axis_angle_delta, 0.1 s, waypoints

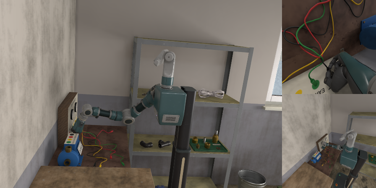R 662 -293 80, 58 -62 -53, -2 64 -77, 2, tips 18 34 106, 18 57 108, 7 45 62, -10 43 56, -22 42 51. Base. Camera 414 1512 851, -13 -96 -24, -99 11 8

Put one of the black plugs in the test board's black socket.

position: 0.5 0.1 0.2; rotation: 0.03 -0.99 0.11 0.2; gripper: 0.1; thumb: 0.0 1.2 -0.6; index: 0.3 -1.3 -0.8; middle: 0.0 0.0 0.0; ring: 0.0 0.0 0.0; little: 0.1 -0.1 0.1
base: 0.0 0.0 0.0
